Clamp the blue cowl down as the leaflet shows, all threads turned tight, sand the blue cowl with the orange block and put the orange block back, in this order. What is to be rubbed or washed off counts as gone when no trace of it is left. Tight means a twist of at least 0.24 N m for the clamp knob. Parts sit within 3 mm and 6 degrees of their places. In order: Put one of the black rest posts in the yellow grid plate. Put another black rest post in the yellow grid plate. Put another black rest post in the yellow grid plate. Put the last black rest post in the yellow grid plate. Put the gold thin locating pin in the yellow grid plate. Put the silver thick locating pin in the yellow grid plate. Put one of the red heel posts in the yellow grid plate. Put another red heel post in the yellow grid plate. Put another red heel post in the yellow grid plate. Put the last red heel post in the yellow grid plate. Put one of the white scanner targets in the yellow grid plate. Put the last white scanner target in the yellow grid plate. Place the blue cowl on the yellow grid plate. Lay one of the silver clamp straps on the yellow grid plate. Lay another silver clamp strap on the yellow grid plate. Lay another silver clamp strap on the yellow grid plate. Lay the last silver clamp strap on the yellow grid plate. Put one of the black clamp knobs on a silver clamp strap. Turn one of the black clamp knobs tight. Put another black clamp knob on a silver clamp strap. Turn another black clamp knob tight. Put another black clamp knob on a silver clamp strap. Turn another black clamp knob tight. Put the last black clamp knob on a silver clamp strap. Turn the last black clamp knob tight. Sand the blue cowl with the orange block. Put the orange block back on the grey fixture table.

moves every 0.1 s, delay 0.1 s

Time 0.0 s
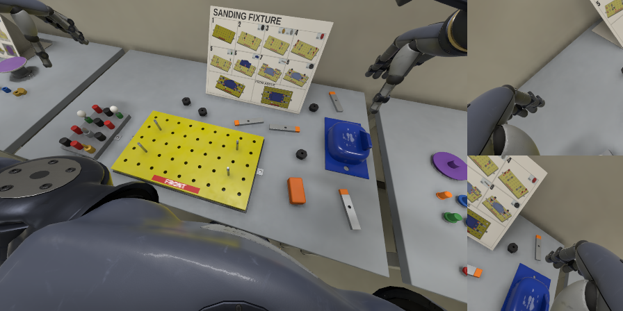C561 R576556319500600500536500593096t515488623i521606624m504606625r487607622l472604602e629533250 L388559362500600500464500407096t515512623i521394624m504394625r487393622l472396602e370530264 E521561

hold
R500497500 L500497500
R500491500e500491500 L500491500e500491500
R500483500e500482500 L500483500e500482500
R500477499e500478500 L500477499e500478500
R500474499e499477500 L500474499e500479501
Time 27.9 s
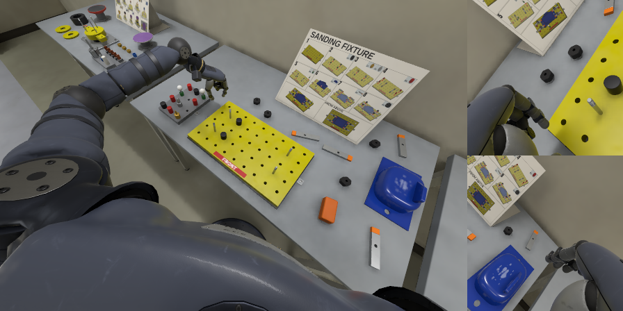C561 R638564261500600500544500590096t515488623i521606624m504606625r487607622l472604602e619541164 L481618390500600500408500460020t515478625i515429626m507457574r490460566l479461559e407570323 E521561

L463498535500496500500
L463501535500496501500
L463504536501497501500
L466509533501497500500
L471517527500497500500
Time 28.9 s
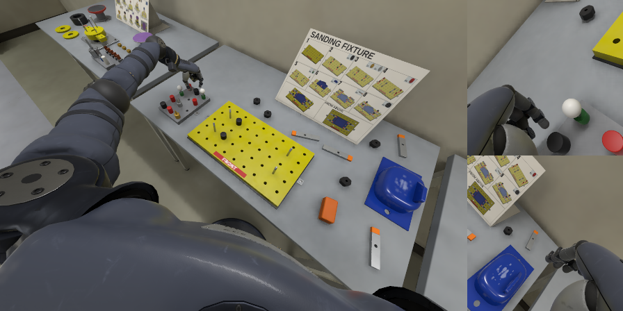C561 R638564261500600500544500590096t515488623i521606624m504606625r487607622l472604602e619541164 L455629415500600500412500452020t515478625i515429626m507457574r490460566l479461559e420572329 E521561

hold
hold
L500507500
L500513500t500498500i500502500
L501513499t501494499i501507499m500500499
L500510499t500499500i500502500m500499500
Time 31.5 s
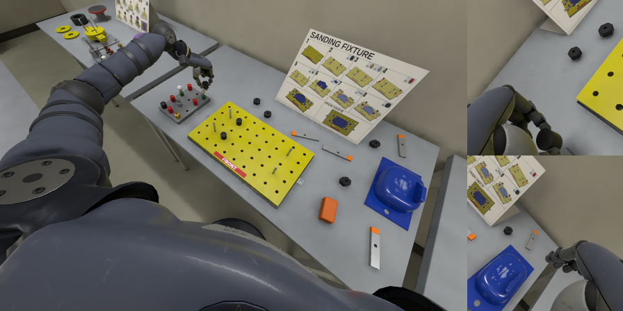C561 R638565261500600500544500590096t515488623i521606624m504606625r487607622l472604602e619541164 L475613396499600500413500451010t515471624i515436625m507456564r491459557l479459552e407567323 E521561

L538497465m499499498r499499499e497500498
L538498465
L538499465
L539499465r500498499l500499500
L539500465
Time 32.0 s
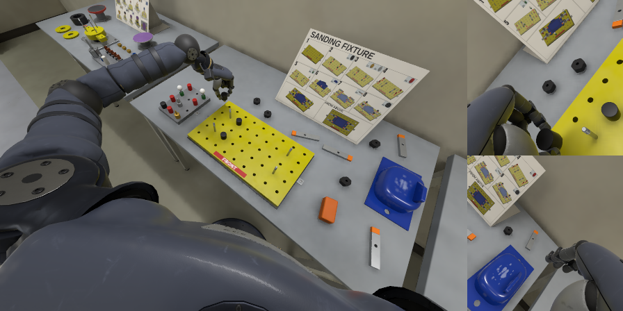C561 R638564261500600500544500590096t515488623i521606624m504606625r487607622l472604602e619541164 L499612375500600500413500451011t515471624i515436625m506455562r490457556l478458551e408569324 E521561

L539501465
L538501465
L538501465
L538502465
L538503466e527507509
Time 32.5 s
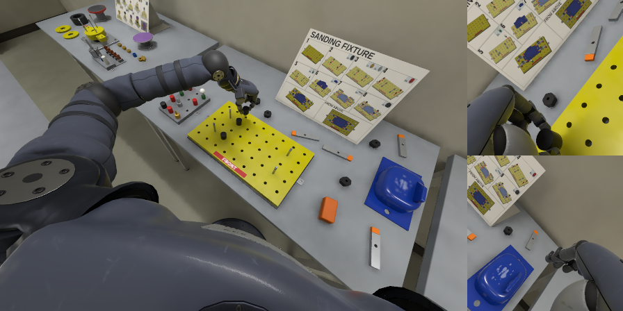C561 R638564261500600500544500590096t515488623i521606624m504606625r487607622l472604602e619541164 L520613355500600500413500451011t515471624i515436625m506455562r490457555l478458551e419573328 E521561

L538504466e529508508
L538506465e532511507
L538509465e535513505
L536513467
L532520470
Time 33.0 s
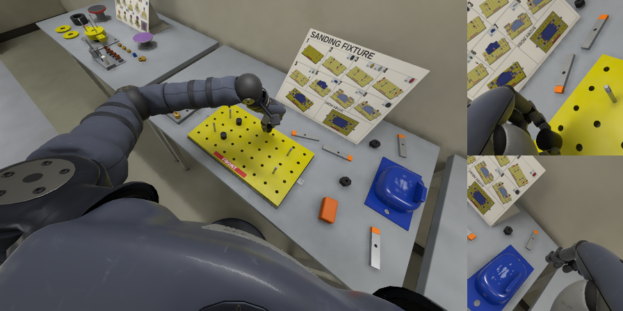C561 R638564261500600500544500590096t515488623i521606624m504606625r487607622l472604602e619541164 L539618338500600500413499452011t515471624i515436625m506455562r490457555l478458551e437580331 E521561

L523524478
L511525489
L503519497
L500509499
hold
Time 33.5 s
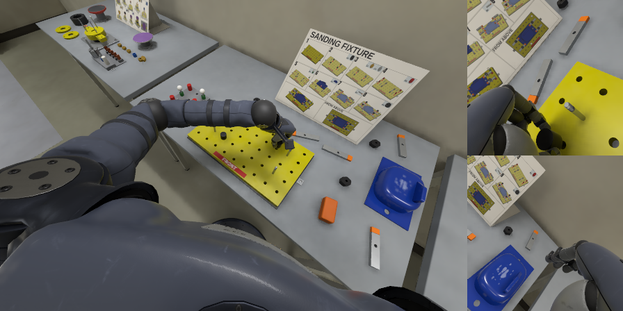C561 R638564261500600500544500590096t515488623i521606624m504606625r487607622l472604602e619541164 L545628332500600500413500452011t515471624i515436625m506455562r490457555l478458551e444586329 E521561

L500500500
hold
L500501500
L500502500
L501504500
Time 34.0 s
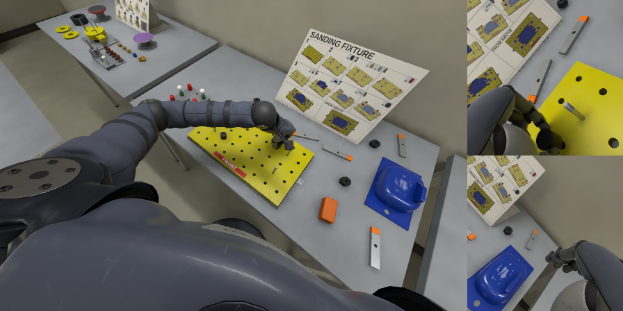C561 R638564261500600500544500590096t515488623i521606624m504606625r487607622l472604602e619541164 L546629332500600500413500452011t515471624i515436625m506455562r490457555l478458551e444587328 E521561

L500505500
L500506500
L500505501
L500503500
L500501500
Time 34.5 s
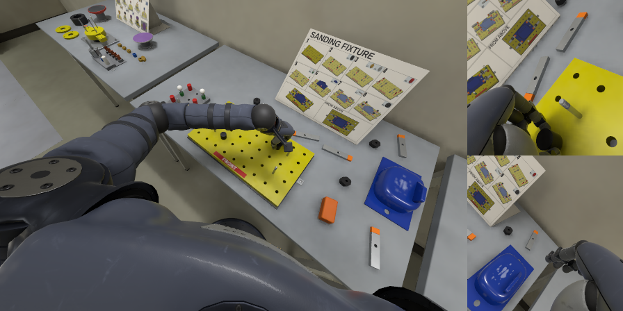C561 R638564261500600500544500590096t515488623i521606624m504606625r487607622l472604602e619541164 L546631332500600500413500452011t515471624i515436625m506455562r490457555l478458551e444588328 E521561

hold
hold
L500503500
L500506500t502488497i502511497
L500505500t501496499i501504499
